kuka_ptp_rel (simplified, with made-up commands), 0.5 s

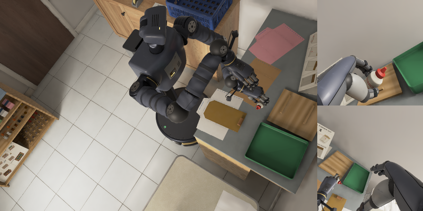R joints 118 10 -75 85 -100 103 -107, 508 36 1351, 0 0 -100, 100 0 0, 96, tips 15 -12 123, 21 106 124, 4 106 125, -13 107 122, -28 104 102. L joints 23 27 -49 107 -29 -61 71, 599 123 943, 60 1 -80, -80 -10 -59, 33, tips 15 -20 124, 23 -68 125, 7 -68 125, -10 -43 56, -22 -42 51. Torso joints 769. Base. Camera 717 -478 2454, -40 18 -90, 81 53 -25

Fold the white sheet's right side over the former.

R: PTP_REL {A1 0.02, A2 -0.05, A3 -0.01, A4 -0.02, A5 0.00, A6 0.01, A7 0.02}
L: PTP_REL {A1 4.45, A2 6.64, A3 -13.23, A4 4.03, A5 -1.11, A6 -2.55, A7 -25.87}
L: GRIP(17.7)
